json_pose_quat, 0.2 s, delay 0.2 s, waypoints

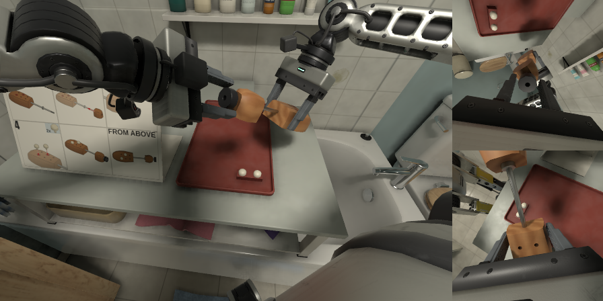R 390 -312 160, -7 49 -87, 99 14 0, 73. L 367 -157 260, 13 -84 -52, 74 -27 62, 45. Base. Head -26 46. Camera 113 -35 426, 62 -30 -72, -43 -90 0
{"right": {"position": [0.390, -0.312, 0.160], "rotation": [0.193, -0.632, -0.731, -0.169], "gripper": 0.073}, "left": {"position": [0.367, -0.157, 0.260], "rotation": [0.467, 0.783, 0.384, -0.145], "gripper": 0.045}, "base": [0.000, 0.000, 0.000], "head": [-0.447, 0.806]}

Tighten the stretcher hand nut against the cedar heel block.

{"right": {"position": [0.390, -0.312, 0.162], "rotation": [0.193, -0.632, -0.731, -0.170], "gripper": 0.063}, "left": {"position": [0.367, -0.158, 0.260], "rotation": [0.370, 0.565, 0.663, -0.322], "gripper": 0.040}, "head": [-0.446, 0.806]}
